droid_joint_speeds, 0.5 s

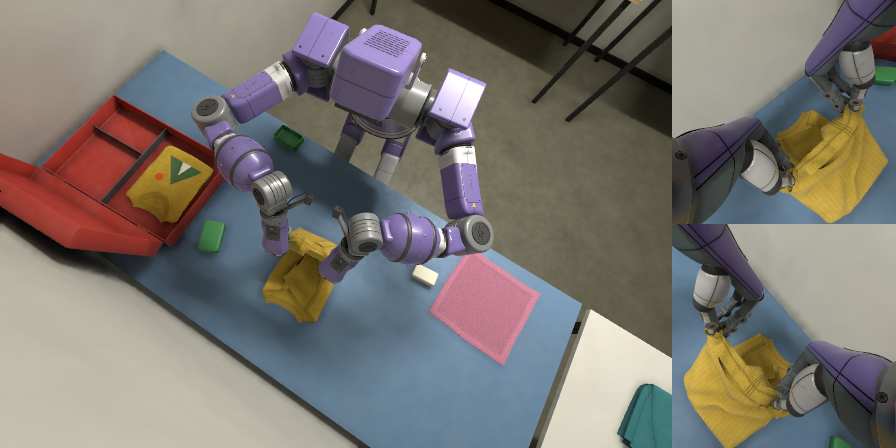R joints 112 36 -71 105 72 -88 50, 520 -67 973, -26 0 -97, 93 28 -25, 0, tips 15 37 125, 21 51 126, 3 52 126, -13 47 122. L joints 107 36 -65 105 69 -92 49, 520 75 973, -27 0 -96, -93 26 26, 1, tips 15 -36 125, 21 -51 126, 5 -53 125, -13 -47 122. Torso joints 380. Base. Camera 733 104 1899, -32 -7 -94, -42 91 8

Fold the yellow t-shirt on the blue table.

[-0.05, -0.18, -0.04, -0.48, 0.04, 0.04, -0.23, 1.00, 0.000, 0.000, 0.000, 0.000, 0.000, 0.000, 0.000, 0.000, 0.000, 0.000, 0.000, 0.000, -0.03, -0.18, -0.05, -0.49, 0.03, 0.05, -0.24, 1.00, 0.000, 0.000, 0.000, 0.000, 0.000, 0.000, 0.000, 0.000, 0.000, 0.000, 0.000, 0.000, 0.000, 0.000, 0.000, 0.000]
